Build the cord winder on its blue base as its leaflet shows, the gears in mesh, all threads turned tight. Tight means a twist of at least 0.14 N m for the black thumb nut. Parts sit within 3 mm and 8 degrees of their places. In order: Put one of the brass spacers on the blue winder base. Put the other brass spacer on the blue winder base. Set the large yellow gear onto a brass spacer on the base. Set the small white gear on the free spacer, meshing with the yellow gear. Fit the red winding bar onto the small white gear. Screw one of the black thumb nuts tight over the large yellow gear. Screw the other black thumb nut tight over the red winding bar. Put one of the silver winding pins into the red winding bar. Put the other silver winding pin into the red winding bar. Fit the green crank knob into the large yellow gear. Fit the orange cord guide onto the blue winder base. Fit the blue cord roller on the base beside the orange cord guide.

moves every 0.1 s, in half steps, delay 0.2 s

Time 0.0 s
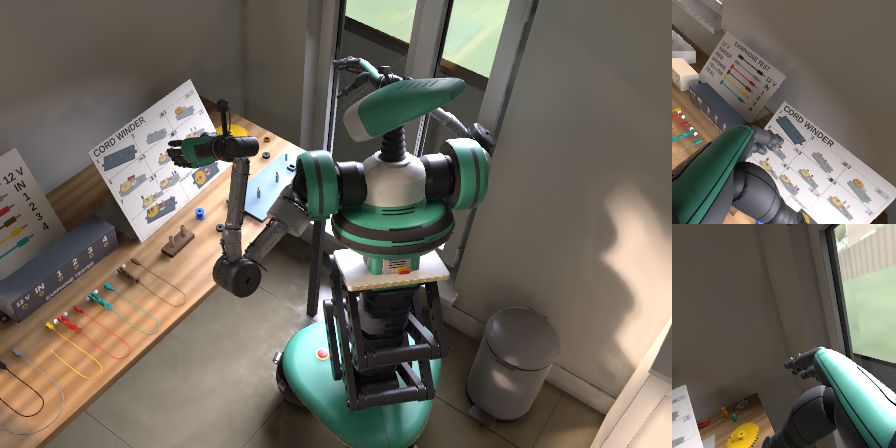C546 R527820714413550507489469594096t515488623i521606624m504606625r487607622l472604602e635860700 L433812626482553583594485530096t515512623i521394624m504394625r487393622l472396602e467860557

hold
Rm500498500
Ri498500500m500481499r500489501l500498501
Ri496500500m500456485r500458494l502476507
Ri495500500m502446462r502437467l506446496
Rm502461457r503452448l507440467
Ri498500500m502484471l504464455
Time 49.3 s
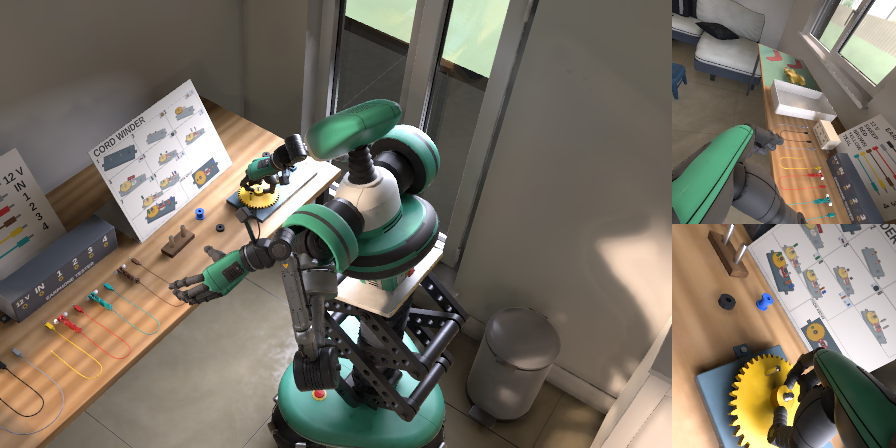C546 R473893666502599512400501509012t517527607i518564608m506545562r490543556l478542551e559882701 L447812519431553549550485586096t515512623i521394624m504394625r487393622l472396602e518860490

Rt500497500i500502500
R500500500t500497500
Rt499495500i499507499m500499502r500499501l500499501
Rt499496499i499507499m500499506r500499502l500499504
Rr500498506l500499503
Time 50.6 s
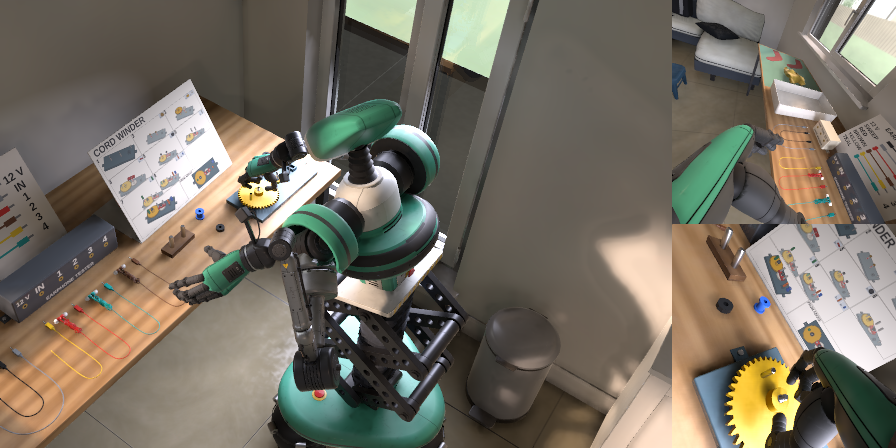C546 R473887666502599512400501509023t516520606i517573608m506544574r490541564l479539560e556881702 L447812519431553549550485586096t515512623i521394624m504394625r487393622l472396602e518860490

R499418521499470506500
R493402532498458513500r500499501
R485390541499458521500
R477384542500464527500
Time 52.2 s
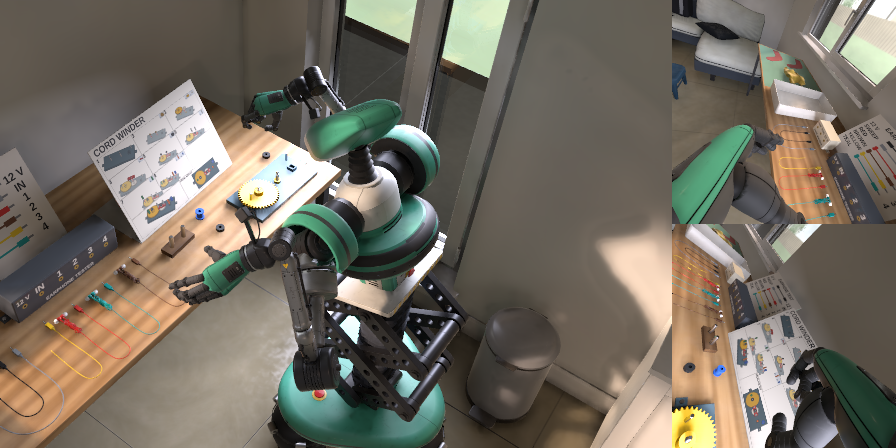C546 R471837671468595506409472469023t516520606i517573608m506544574r490540566l479539560e547864709 L447812519431553549549485586096t515512623i521394624m504394625r487393622l472396602e518860490

R500500500 B504495528
B506493539
B508491550
R500500500 B510489560
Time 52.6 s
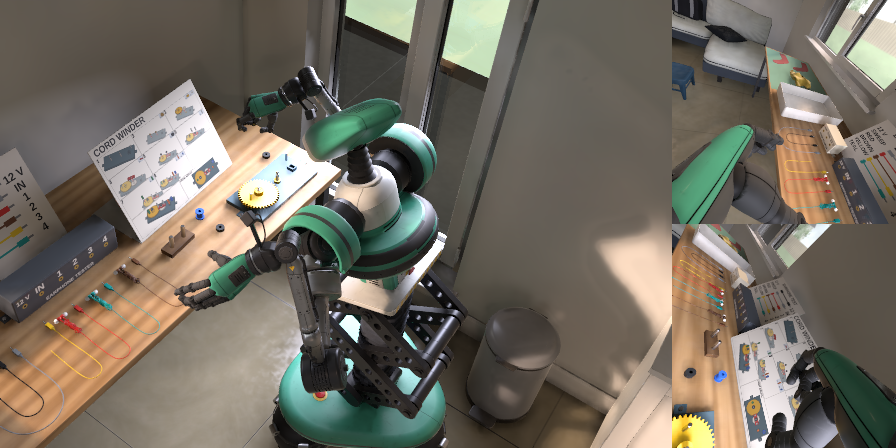C546 R464837665468595504412472461023t516520606i517573608m506544574r490540566l479539560e538864710 L453812512427553543542485590096t515512623i521394624m504394625r487393622l472396602e525860490

B511487569
B512486575
B513486580
B514486584
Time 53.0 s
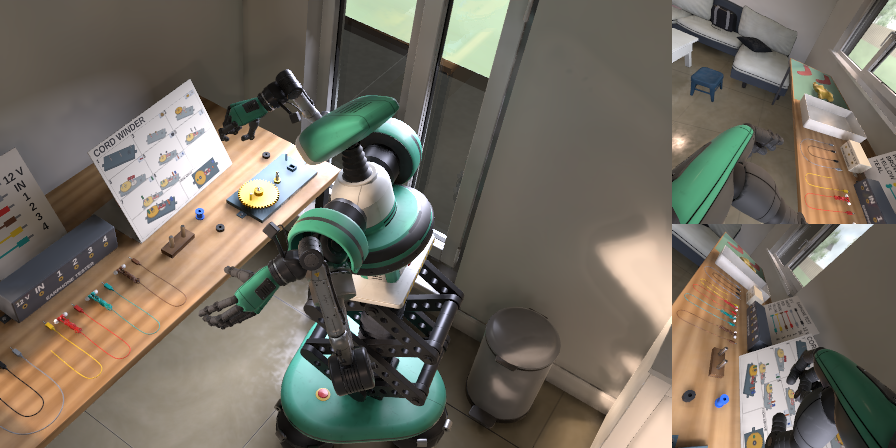C546 R450837651468595498421472445023t516520606i517573608m506544574r490540566l479539560e516864710 L470812499420553528524485596096t515512623i521394624m504394625r487393622l472396602e543860491

B514485586
B514485585
B513485582
B512486578
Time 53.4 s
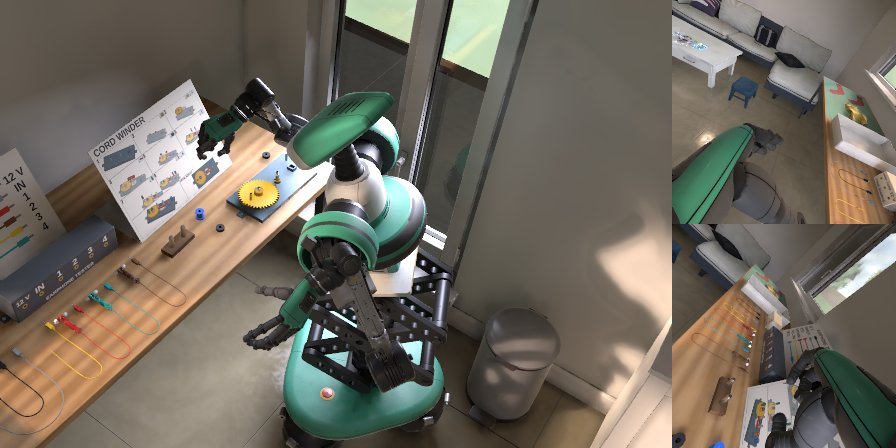C546 R438837631470595490436472428023t516520606i517573608m506544574r490540566l479539560e488864703 L492812488416553508501485599096t515512623i521394624m504394625r487393622l472396602e566860496

B511487572
B511488565
B509490556
B507492546
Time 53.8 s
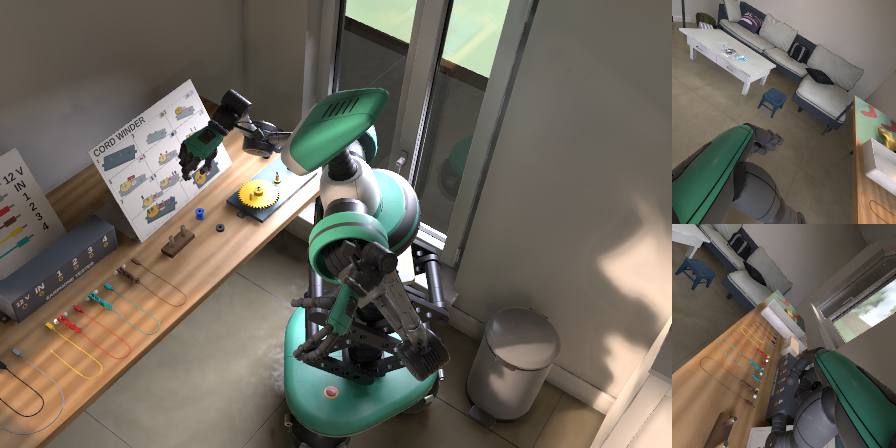C546 R432837614472595485450472418023t516520606i517573608m506544574r490540566l479539560e466864692 L511812483415553493483485597096t515512623i521394624m504394625r487393622l472396602e584860506

B505494535
B504495523
B502498511
hold
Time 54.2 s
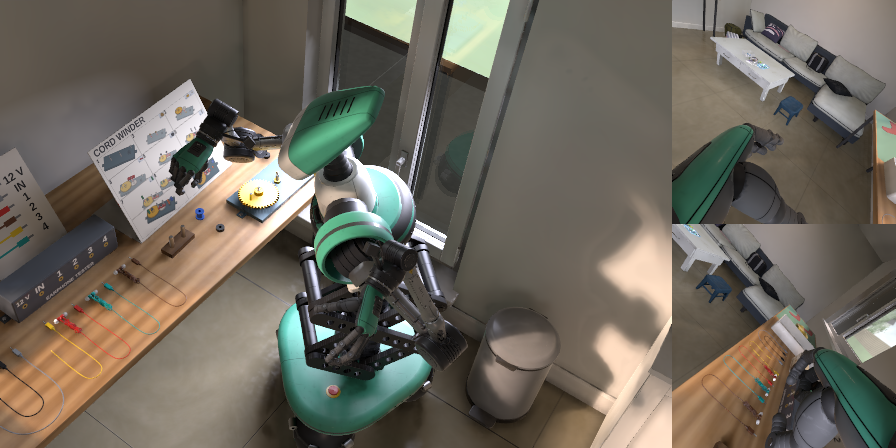C546 R430837603473595482459472413023t516520606i517573608m506544574r490540566l479539560e455864685 L522812481417553484473485595096t515512623i521394624m504394625r487393622l472396602e592860512

hold
hold
hold
hold
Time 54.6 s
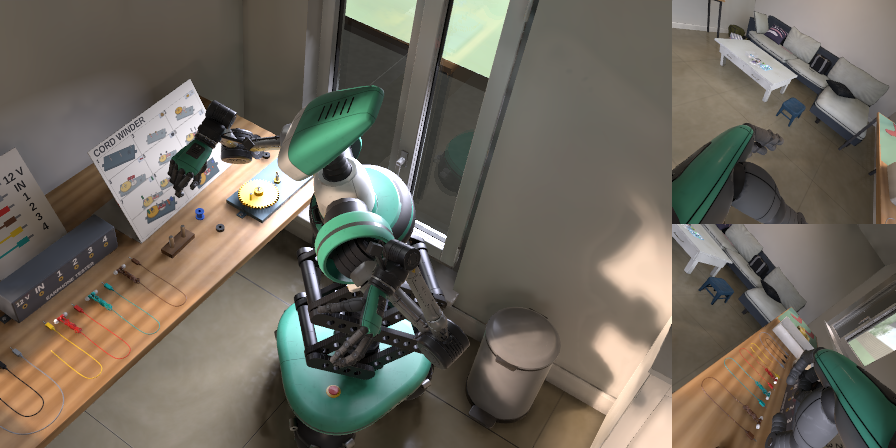C546 R430837603474595482460472413023t516520606i517573608m506544574r490540566l479539560e454864684 L523812481417553484472485595096t515512623i521394624m504394625r487393622l472396602e593860512

R501488502
R502472506
R507450523502500499500
R513438546504500499500e486446521
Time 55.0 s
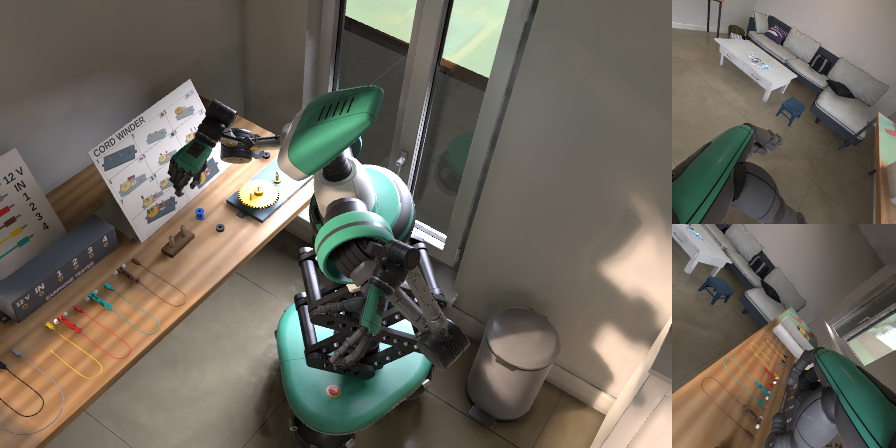C546 R430834604473595482459472413023t516520606i517573608m506544574r490540566l479539560e454863684 L522812481417553484472485595096t515512623i521394624m504394625r487393622l472396602e592860512

R522438579508504499500e501432563
R526448607513506500500e528422606
R530464625515508501500e552434620
R530478631515508501500e574450623
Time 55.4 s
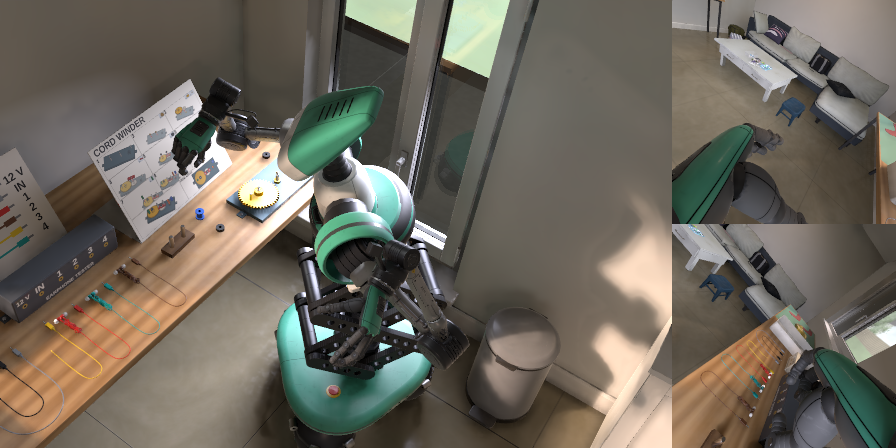C546 R433823618473595487457476413023t516520606i517574608m506544574r490540566l479539560e454850695 L522812481417553484473485595096t515512623i521394624m504394625r487393622l472396602e592860512

R529492634515510501500e583474607
R524498633515510501500e595486597
R523506629515508501500e609494589
R521510628513508502500e605506569
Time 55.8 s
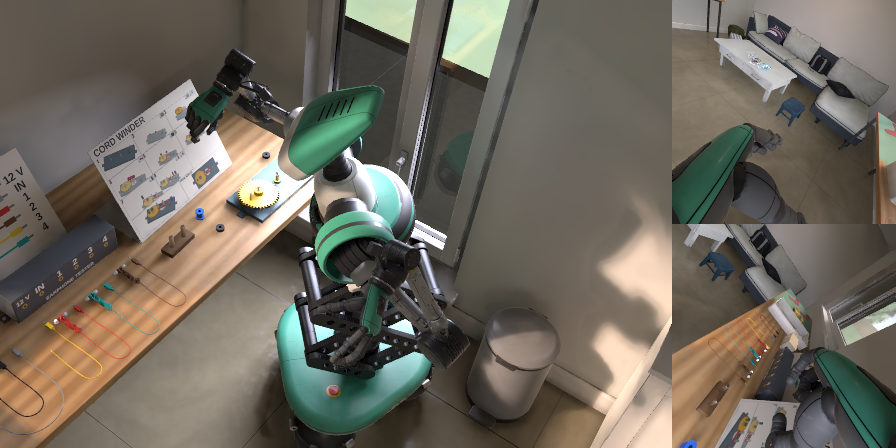C546 R438820648471596499451484414023t516520606i517574608m506544574r490540566l479539560e469844718 L522812481417553484473485595096t515512623i521394624m504394625r487393622l472396602e592860512

R517514629511510503500e575536537
R513520630511510503500e553558514
R510526634511510501500e551562507
R509530636509508501500e557556507
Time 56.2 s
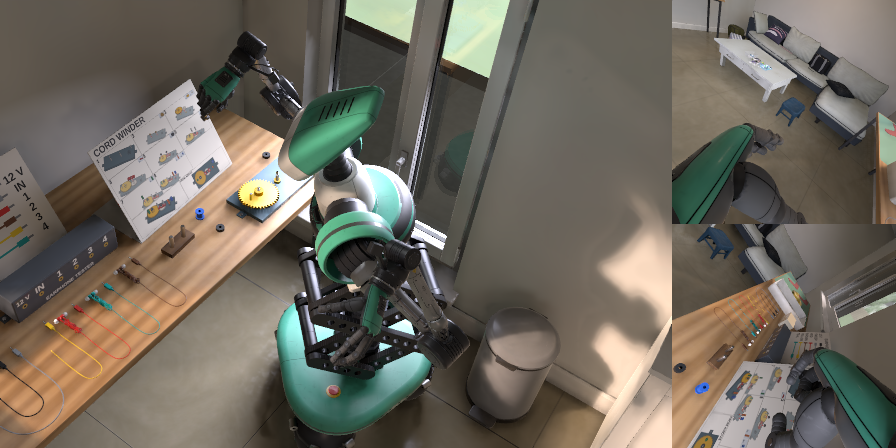C546 R440823674468594507447488416023t516520606i517574608m506544574r490540566l479539560e485851728 L522812481417553484473485595096t515512623i521394624m504394625r487393622l472396602e592860512

R505536639509508501500e561550505
R501538639507510502500e565540506
R497540638506510500500e570528509
R490544638504510501500e573518510
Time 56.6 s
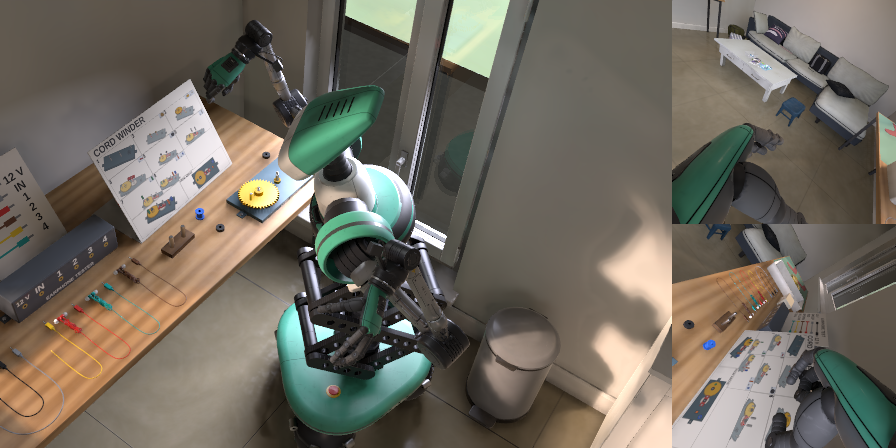C546 R440829701466593512444490418023t516520606i517574608m506544574r490540566l479539560e496861729 L522812481417553484473485595096t515512623i521394624m504394625r487393622l472396602e592860512

R485544635504510501500e573504512
R482546632505510503500e557498509
R478542621505510503500e533496504
R474540607504508501500
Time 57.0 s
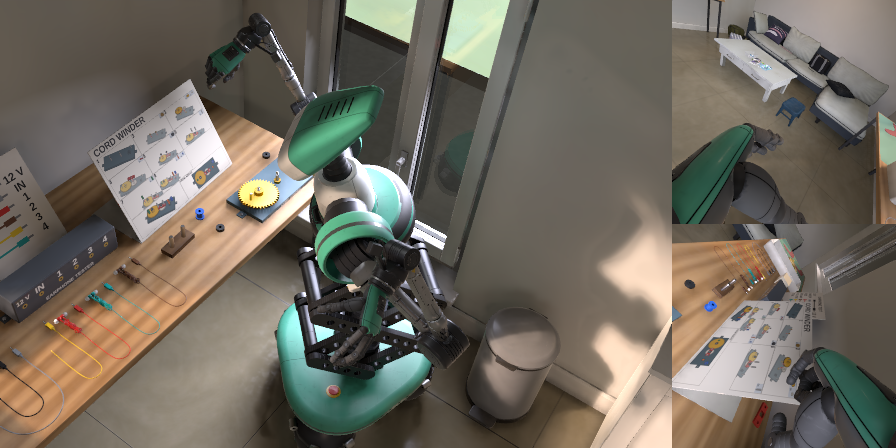C546 R436837726466593514440490421023t516520606i517574608m506544574r490540566l479539560e509863731 L522812481417553484473485595096t515512623i521394624m504394625r487393622l472396602e592860512

R468536597504510501500
R465534591504510501500
R455534595506514500500
R442536601510516499500
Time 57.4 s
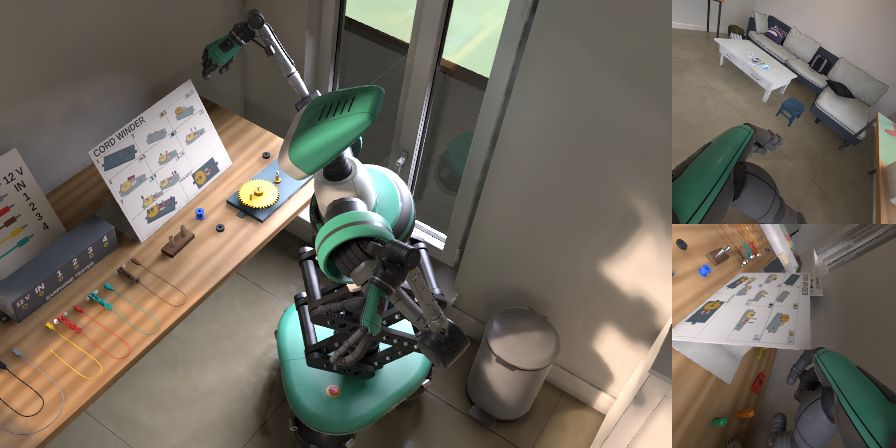C546 R428844745466592518436491424023t516520606i517574608m506544574r490540566l479539560e510861732 L522812481417553484473485595096t515512623i521394624m504394625r487393622l472396602e593860512

R430548603515516499500
R424562596519516500500
R433586579520510498500
R445606558520502498500
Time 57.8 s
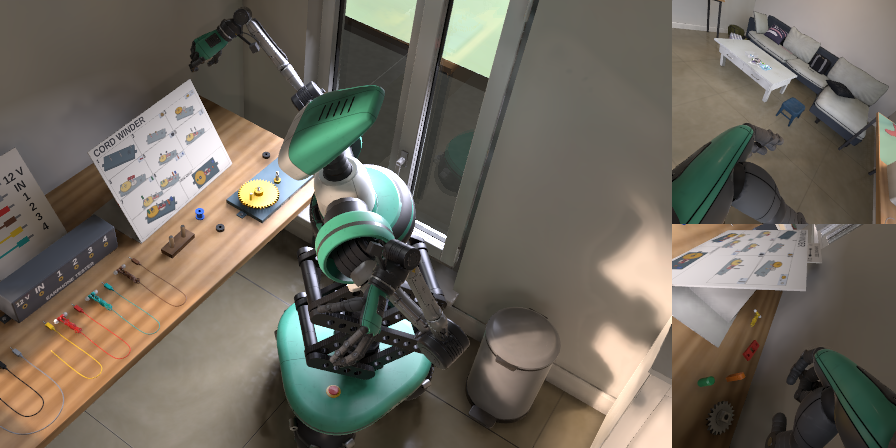C546 R416851762468591527429496430023t516520606i517574608m506544574r490540566l479539560e506853734 L522812481417553484473485595096t515512623i521394624m504394625r487393622l472396602e593860512

R462618538516494497500
R476622523514490498500
R487614513511488496500
R496602506507488496500
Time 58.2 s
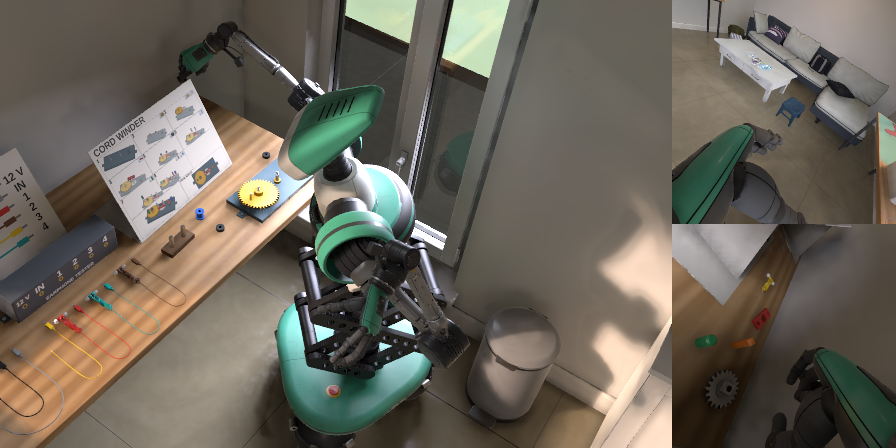C546 R406875771469588537431506428023t516520606i517574608m506544574r490540566l479539560e505854734 L522812481417553484473485595096t515512623i521394624m504394625r487393622l472396602e593860512

R499576503503492497500
R500552500
R500528500
hold
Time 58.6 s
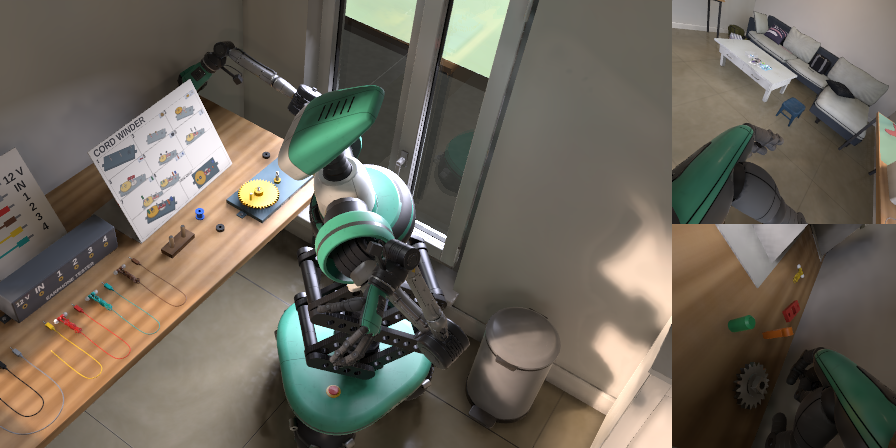C546 R406889771469588537435509425023t516520606i517574608m506544574r490540566l479539560e505858732 L522812481417553484473485595096t515512623i521394624m504394625r487393622l472396602e593860512

hold
hold
R501504491500498500500t500504500i500496500
R503510484500496500500t500503499i500497499
R503518484500496500500t500502500i500498500e512510498
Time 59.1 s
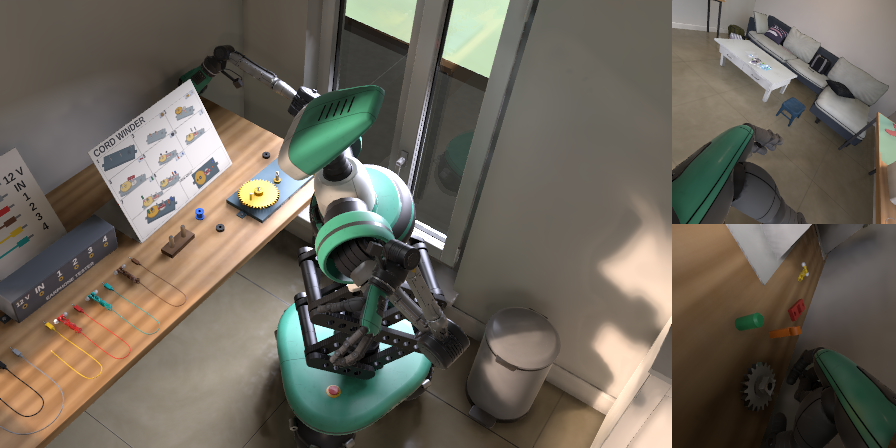C546 R406890771469587537435509424022t516521606i517573608m506544574r490540566l479539560e505859732 L522812481417553484473485595096t515512623i521394624m504394625r487393622l472396602e593860512

R503522489i500498500
R501524496t501504499i501495498m500500498r500501498l500500498
R499522498t500499500i500499500m500500501r500501500l501500500
R500514500t500500501r500500501l500500501
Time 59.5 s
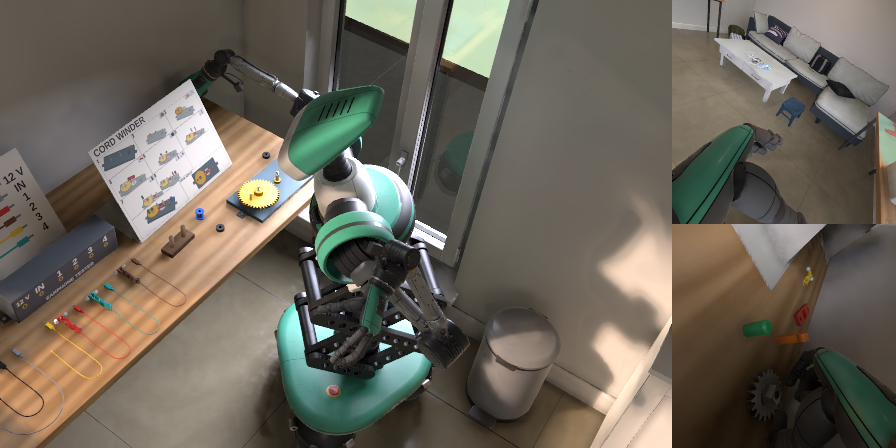C546 R406894768468587536437509423018t516524606i517569607m506544574r490540566l479539560e507861732 L522812481417553484473485595096t515512623i521394624m504394625r487393622l472396602e592860512

Rt500499501m500500501l500500501
hold
hold
hold
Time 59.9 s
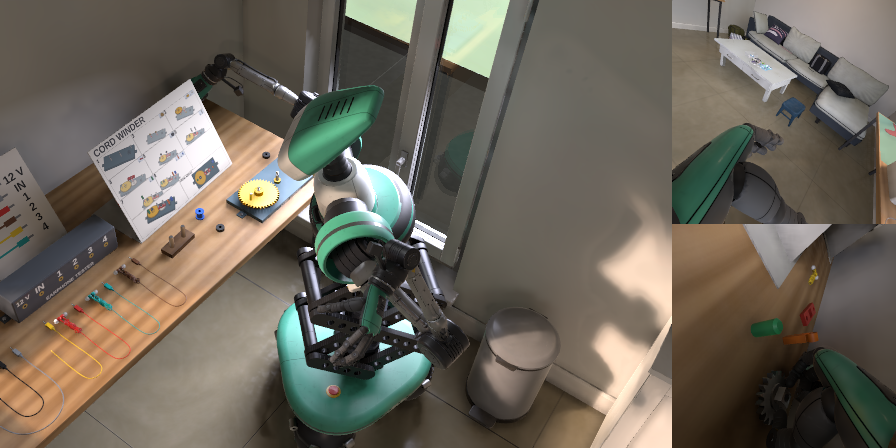C546 R406896768468587536437509423017t517524607i517569607m506544574r490540566l479539560e507862731 L522812481417553484473485595096t515512623i521394624m504394625r487393622l472396602e592860512

hold
hold
R498498501
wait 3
Rt500503500i500497500
Rt501505500i501495500
hold
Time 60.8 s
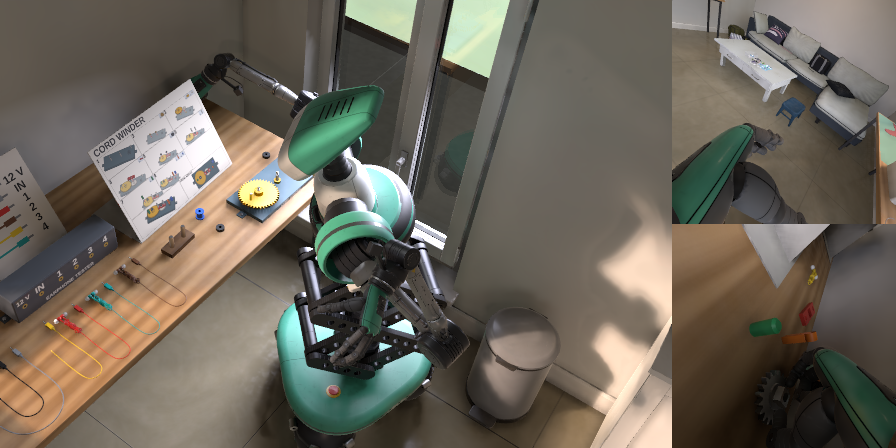C546 R406896769468587536437509423017t517525607i517568608m506544574r490540566l479539560e506861731 L522812481417553484473485595096t515512623i521394624m504394625r487393622l472396602e592860512

Rt500503500i500495500
Ri500495500
Rt500502500i500495500
Rt500503500i500495500
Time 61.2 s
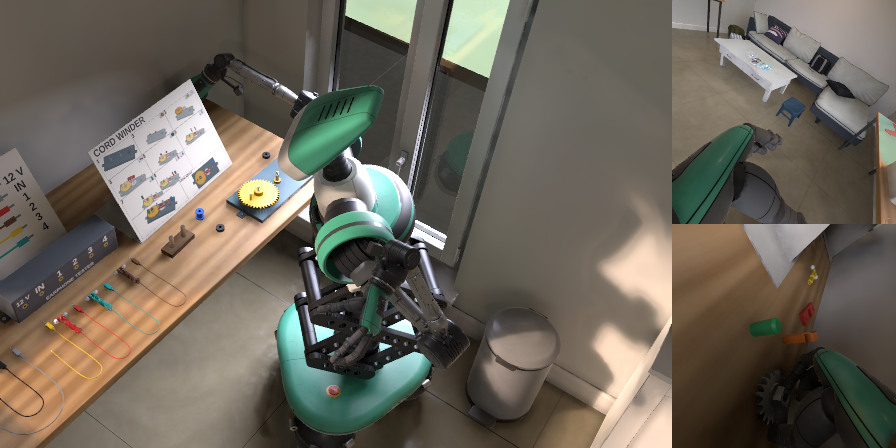C546 R406896769468587536437509423008t517530607i518562608m506544574r490540566l479539560e506861731 L522812481417553484473485595096t515512623i521394624m504394625r487393622l472396602e592860512

Rt500499499i500499499
Rt500502498i500498498m500500499r500500499l500500499
Rt501504497i501496497m500500497r500500497l501500497
Rt501506498i501495498
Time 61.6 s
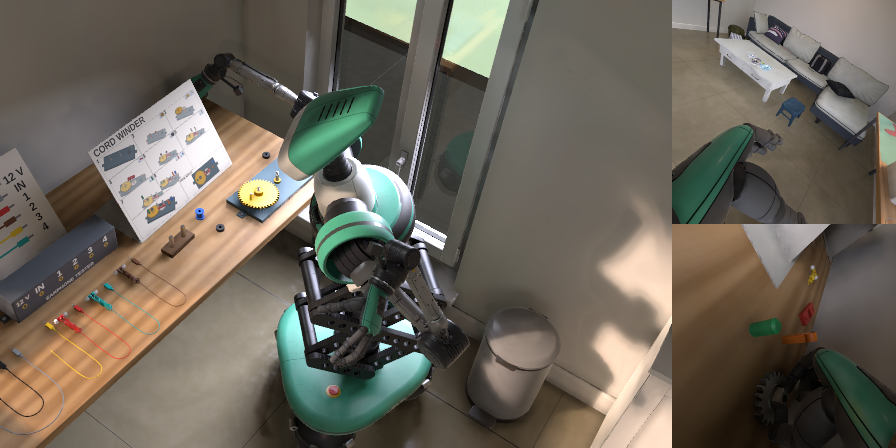C546 R406896769468587536437509423007t517530606i518560607m506544574r490540566l479539559e506861731 L522812481417553484473485595096t515512623i521394624m504394625r487393622l472396602e592860512

Rm500500497r500500497l501500497
Rt500505498i501493497m500500497r500500497
Rm500500497r500500497l500500498
Rm500500497r500500497l500500498
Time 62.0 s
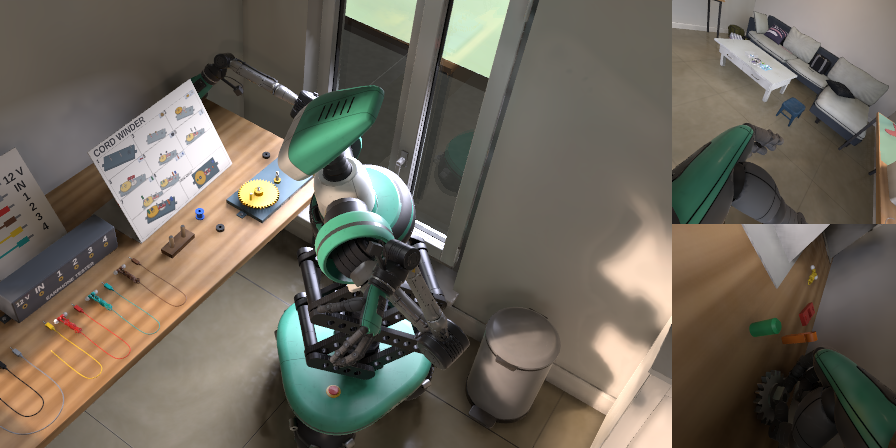C546 R406896769468587536437509423006t518532606i518561608m506544569r491540562l479539556e506861731 L522812481417553484473485595096t515512623i521394624m504394625r487393622l472396602e592860512

hold
Rm500500497r500501497l500501498
hold
R500494500m500500497l500501498
R500486500m500501498r499501499
R500470500
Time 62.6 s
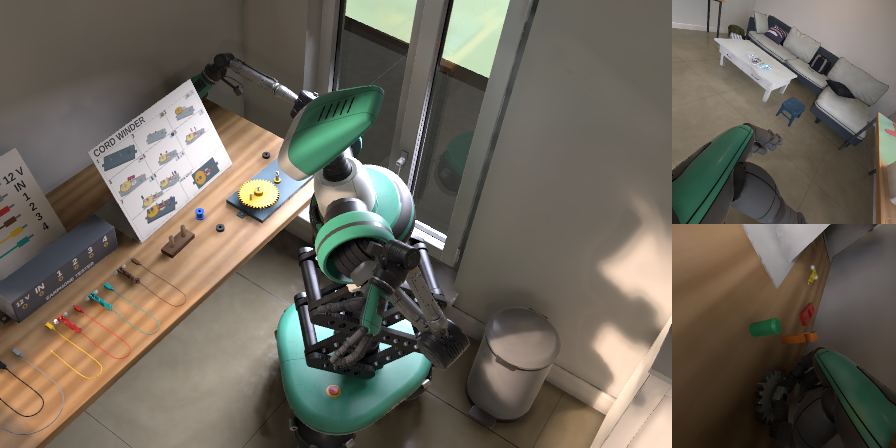C546 R406895769468588536437509423006t518532606i518561608m507544564r491541557l479541552e506861731 L522812481417553484473485595096t515512623i521394624m504394625r487393622l472396602e592860512

R502454499
R501434497502502499500m500500499r500501499l500501499
R499414498500506500500
R501396497500508500500
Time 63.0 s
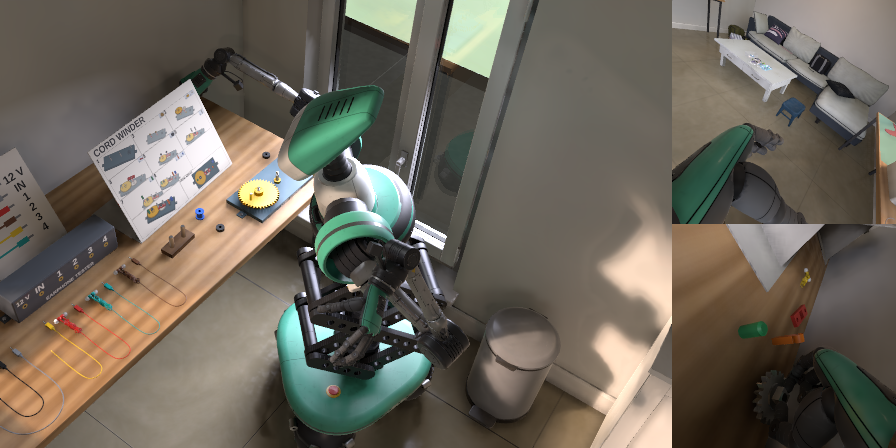C546 R406885768468587537436509424006t518532607i518561608m507545563r490542556l478541551e506859732 L522812481417553484472485595096t515512623i521394624m504394625r487393622l472396602e592860512

R503386497498510501500
R509380495495514504500
R514378491490518509500
R522386482484524516500
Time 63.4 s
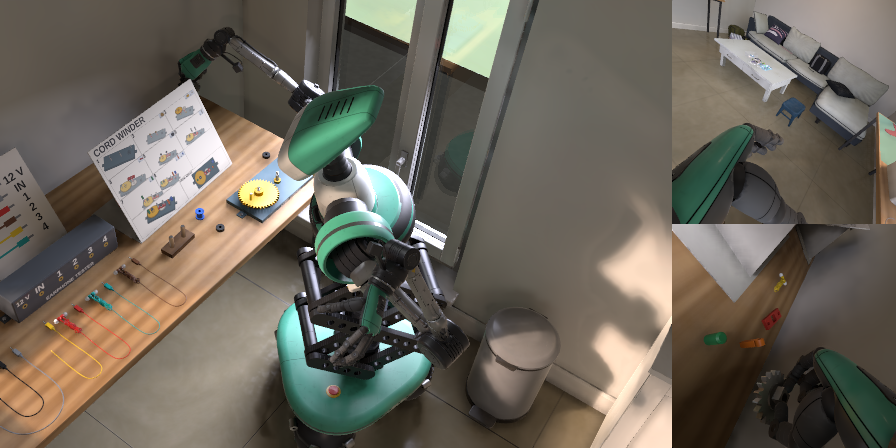C546 R407862768470588538430506429006t518532607i518561608m507545562r490542556l478542551e504852734 L522812481417553484473485595096t515512623i521394624m504394625r487393622l472396602e592860512

R531406473477532520500
R539422458469538523500e520540491
R540426443467540521500
R538422429468540517500
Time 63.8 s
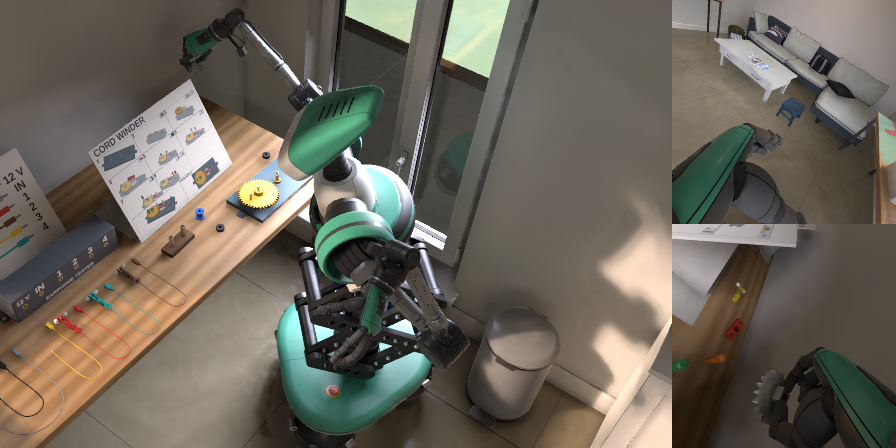C546 R414844761466589530416485448006t518532607i518561608m507545562r490542556l478542551e506856733 L522812481417553484472485595096t515512623i521394624m504394625r487393622l472396602e592860512

R532414418468540512500
R526412412471540507500
R522414407475542502500
R522426413479542500500
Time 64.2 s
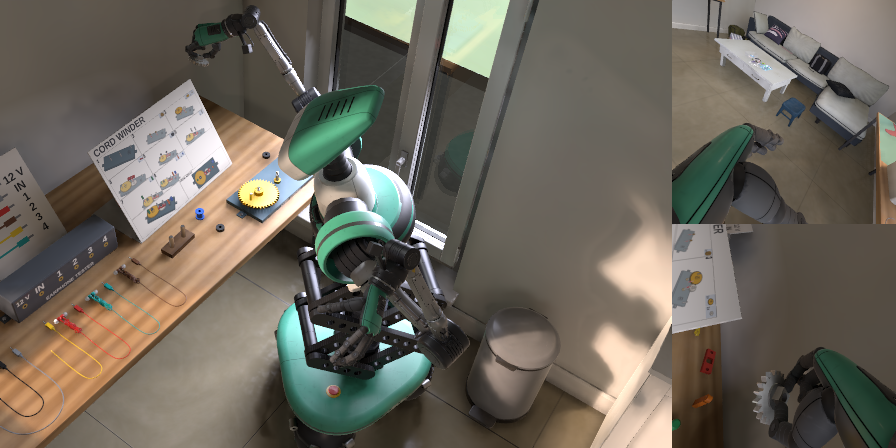C546 R420829747465591522408471474006t518532607i518561608m507545562r490542556l478542551e507859733 L522812481417553484472485595096t515512623i521394624m504394625r487393622l472396602e592860512

R517440423483538499500
R511460444487530498500
R506482467491520497500
R503496484
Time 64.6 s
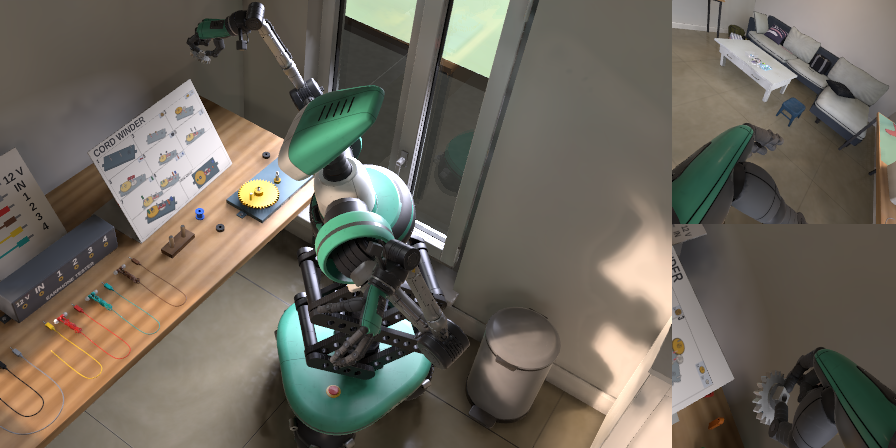C546 R425817732472594520405470503006t518532607i518561608m507545562r490542556l478542551e505850735 L522812481417553484472485595096t515512623i521394624m504394625r487393622l472396602e592860512

R501500496497502499500
Rt499504498i502492496r500501500
R500500500
hold
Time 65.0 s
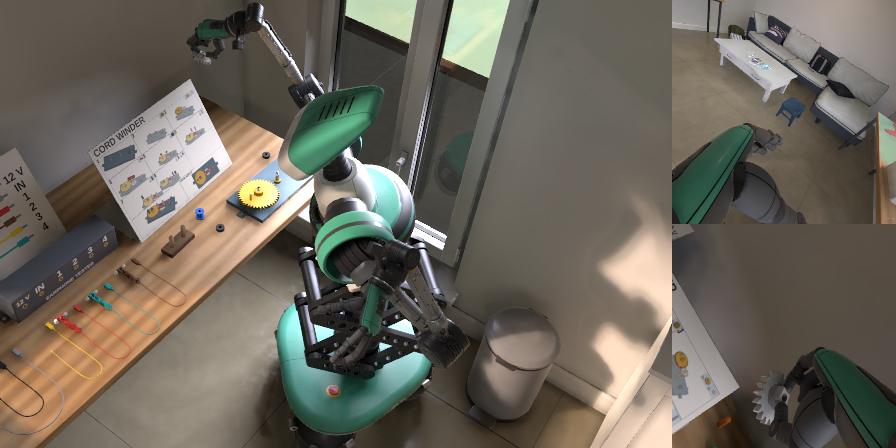C546 R425817730473595519404472508006t518532607i518560608m507545562r490542556l478542551e504849735 L522812481417553484473485595096t515512623i521394624m504394625r487393622l472396602e592860512

hold
hold
R502496499 L502496499
R502486499e500490500 L503488501e496492495
R504474501501500502500e502480499 L504478501e498482492
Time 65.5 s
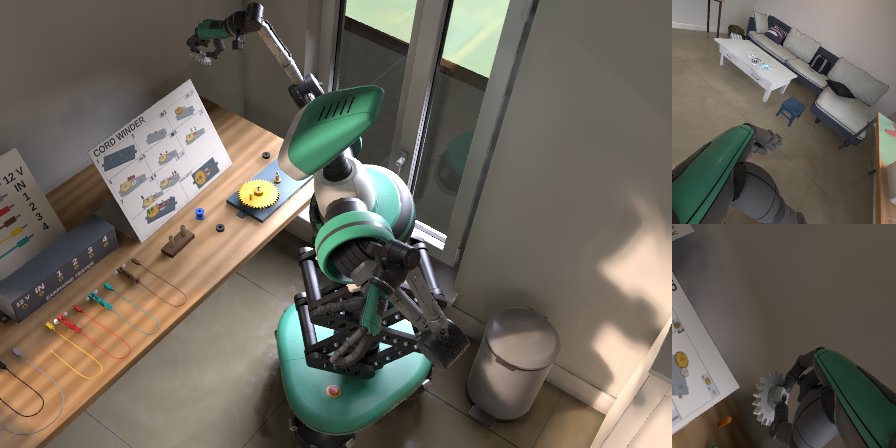C546 R425817730473595519404472508006t518532607i519560608m507545562r490543556l478542551e504849735 L522812481417553484473485595096t515512623i521394624m504394625r487393622l472396602e592860512

R504462501e504466499 L504466501501500502500e499470492
R504458501e506458500 L504458501e501460489
R502444499e506446500 L503446501e497450484
R502438499498500501500e507438502 L500440500e495442478
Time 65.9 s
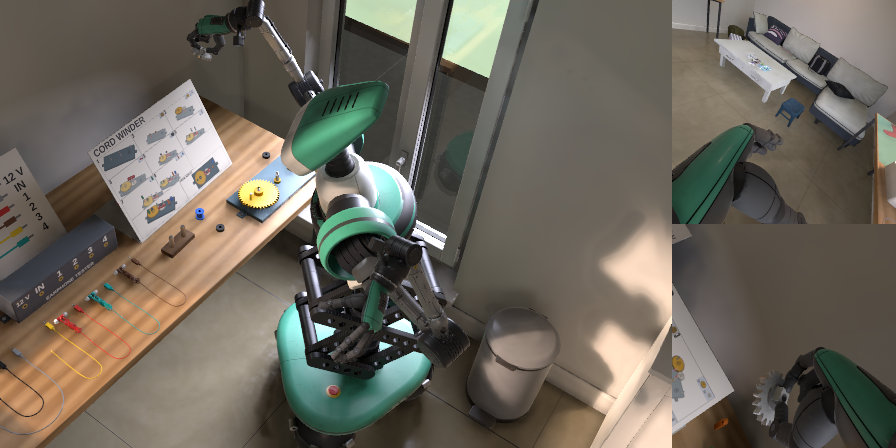C546 R426811730473594519405471508006t518532607i519560608m507545562r490543556l478542551e505842735 L523806481416552484473485595096t515512623i521394624m504394625r487393622l472396602e592854510

R500442500e509440501 L500444500498500501500e496446482
R500454500e509450501 L500454500e499454490
R499464498e508458499 L500462500e500462494
R499460498501500502500e508456499 L500458500e499458490
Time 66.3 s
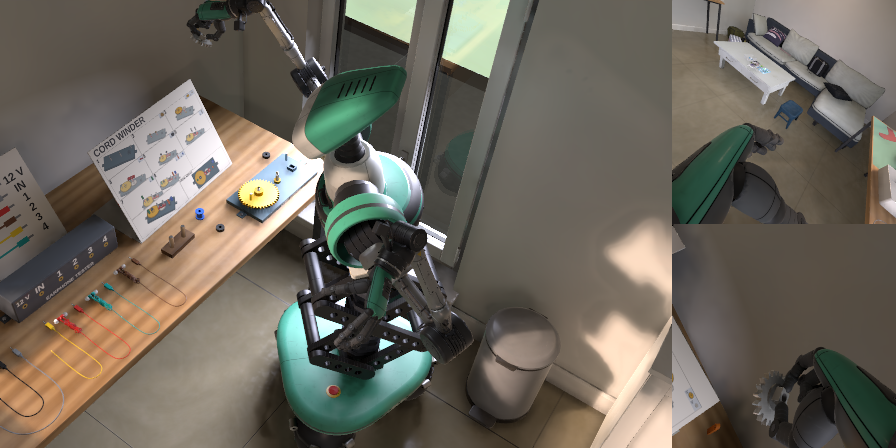C546 R426799730473594518405471508006t518532607i519560608m507545562r490543556l478542551e506830735 L523795481416552484473485595096t515512623i521394624m504394625r487393622l472396602e591843507

R498458501e509454501 L500458500e497458490
R500458500e506454500 L500460500e498458492
R500460500e506456500 L500460500e498460494
R499460498e508456499 L500460500e491462490
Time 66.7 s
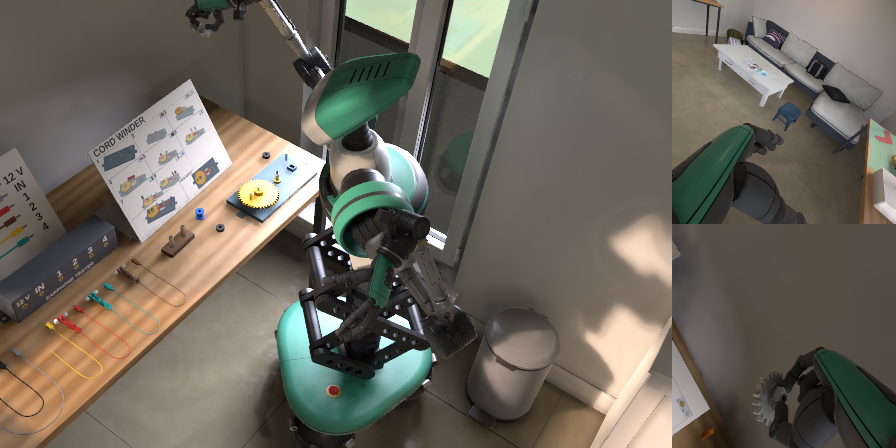C546 R426791730472594519405470508006t518532607i519560608m507545562r490543556l478542551e508821736 L523787481416552484473485595096t515512623i521394624m504394625r487393622l472396602e591835505

R497460499e509452501 L499458498e478464484
R497458499e506452500 L497458499e475462483
R500460500e506456500 L497460499e484460489
R500460500e504456501 L498460501501500497500e493458492
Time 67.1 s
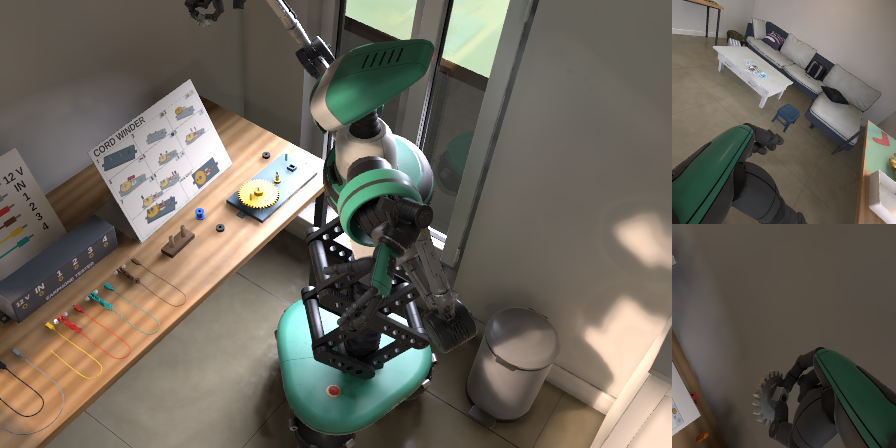C546 R426783730472594519405470508006t518532607i519560608m507545562r490543556l478542551e510812736 L523778481416552484473485595096t515512623i521394624m504394625r487393622l472396602e588828502

R500458500e506452500 L500456500e498454494
R497456499500500500500e504448501 L500454500e503452497
R497458499e504450501 L500456500e504454499
R497456499e502452499 L497456499e504454499
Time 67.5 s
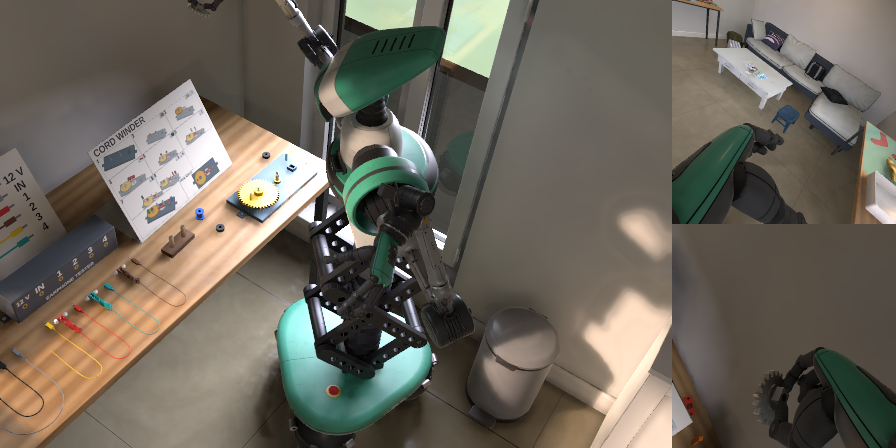C546 R426775730472594519405470508006t518532607i519560608m507545562r490543556l478542551e511802736 L523770481416552484473485595096t515512623i521394624m504394625r487393622l472396602e587819501

R499454498500498500500e502450499 L497454499e503452497
R499458498e502454499 L497458499e504456499
R498466501e499464498 L498466501e505462503
R498474501500500500500e496474495 L498474501e509470508
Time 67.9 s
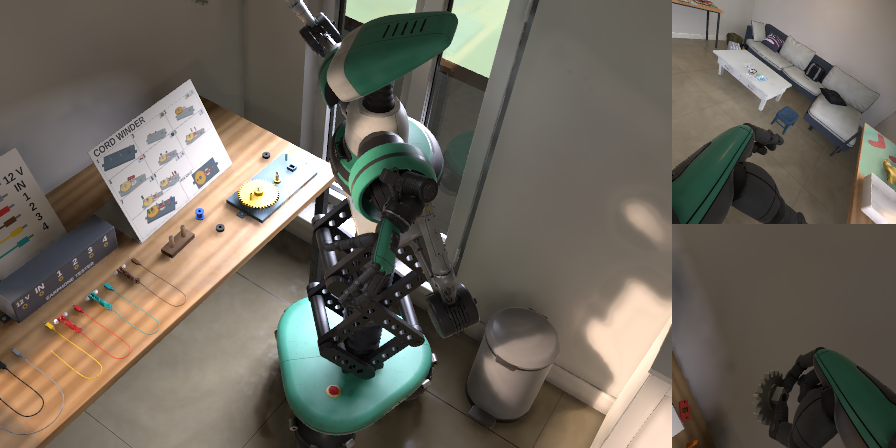C546 R426766730473594519405471508006t518532607i519560608m507545562r490543556l478542551e512793736 L523761481416553484473485595096t515512623i521394624m504394625r487393622l472396602e588809500

R497486499e494488494 L498484501e507482508
Re496500495
hold
R500500500
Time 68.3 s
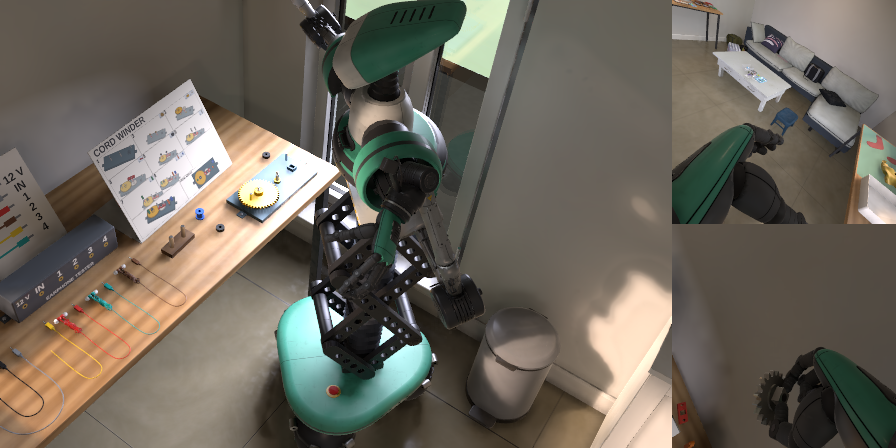C546 R425762729473594519405471508006t518532607i519560608m507545562r490543556l478542551e511790735 L522756481416553484473485595096t515512623i521394624m504394625r487393622l472396602e589805502

L500498500
hold
hold
B502501499
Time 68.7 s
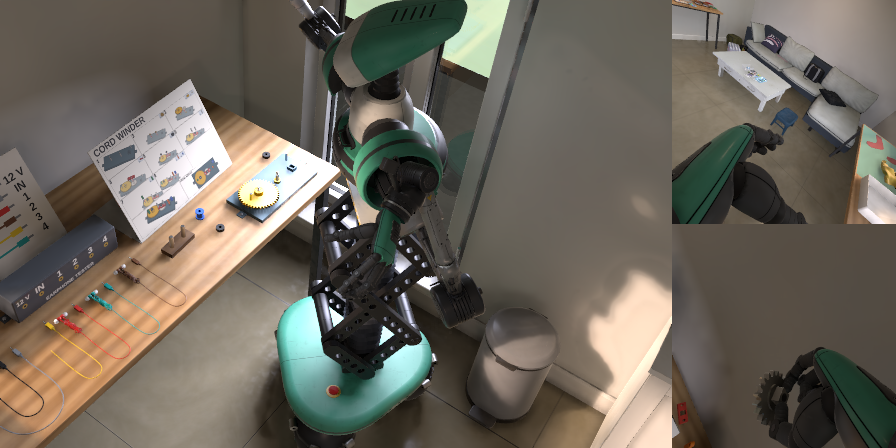C546 R425762729473594519405471508006t518532607i519560608m507545562r490543556l478542551e511790735 L522757481416553484473485595096t515512623i521394624m504394625r487393622l472396602e589805502

B503502496
B503502496
hold
hold
hold
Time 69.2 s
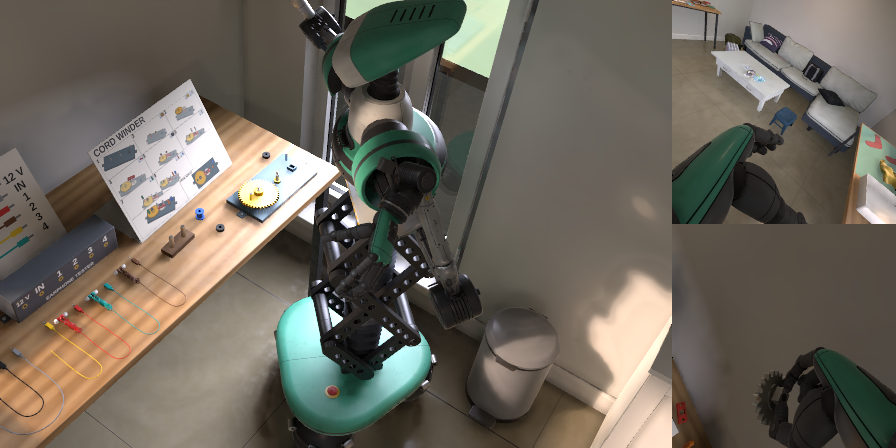C546 R425762730473594519405471508006t518532607i519560608m507545562r490543556l478542551e511790734 L520757480416553485473485595096t515512623i521394624m504394625r487393622l472396602e587805501

hold
hold
hold
hold
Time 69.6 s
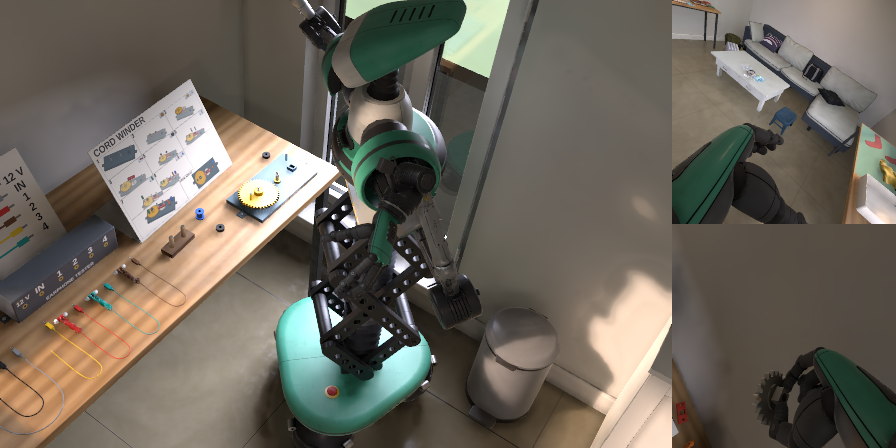C546 R426762730473594519405471508006t518532607i519560608m507545562r490543556l478542551e511790734 L521756481416553485473485595096t515512623i521394624m504394625r487393622l472396602e587805501

hold
hold
R500496500498498501500
R499500498499492503500
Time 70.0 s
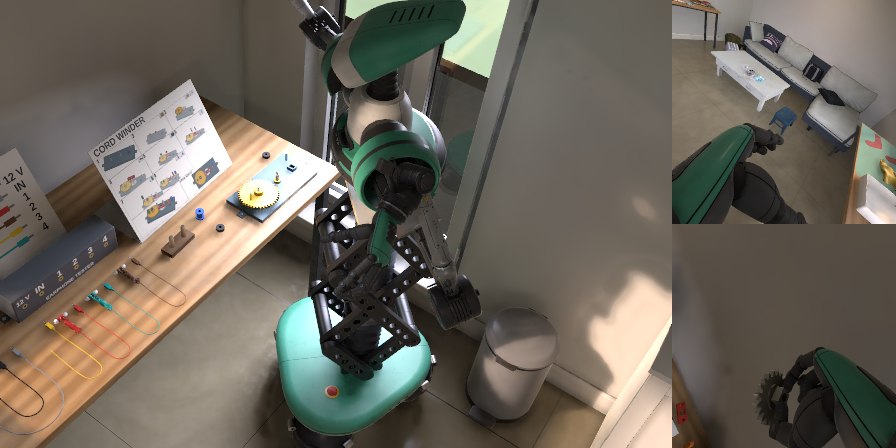C546 R425762730473594519405471508006t518532607i519560608m507545562r490543556l478542551e511790734 L520756480416553485473485595096t515512623i521394624m504394625r487393622l472396602e587805501

R499522492501482502500
R499550485504470499500
R499576477511458494500
R501590472516450492500
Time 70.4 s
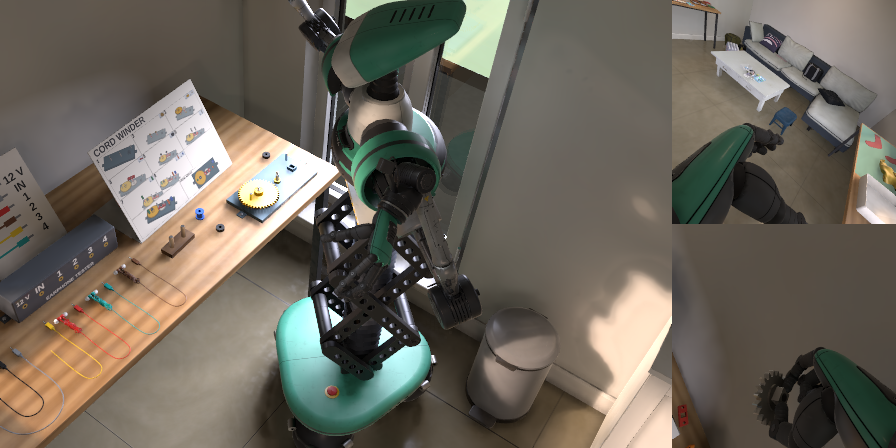C546 R425764728471594516405470500006t518532607i519560608m507545562r490543556l478542551e510796732 L521756480416553485473485595096t515512623i521394624m504394625r487393622l472396602e587805501

R506594466518446490500
R513588464520446489500
R522578459520446489500
R531566454520446489500
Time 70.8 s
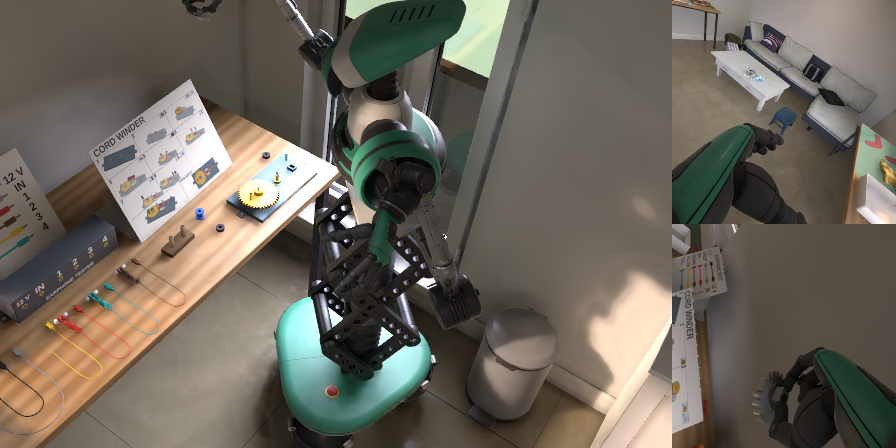C546 R426784721470594516411479459006t518532607i519560608m507545562r490543556l478542551e513809727 L521756480416553485473485595096t515512623i521394624m504394625r487393622l472396602e587805501

R540550449520446489500
R549538446518446490500
R559526442516444490500e520506502
R565518442513442489500e532492515
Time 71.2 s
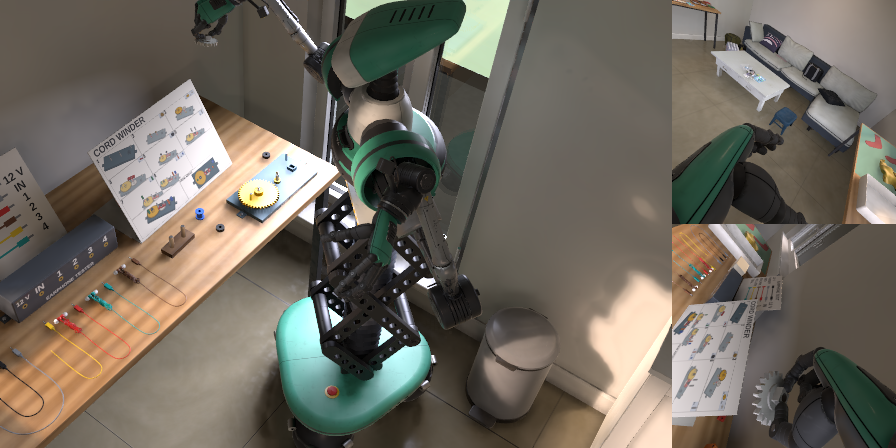C546 R433795713470594518429490430006t518532607i519560608m507545562r490543556l478542551e517815724 L521756480416553485473485595096t515512623i521394624m504394625r487393622l472396602e587805501

R570516445511442490500e541482522
R571516449509442491500e545482521
R572522451506442494500e546486516
R570526456503442495500e547488514
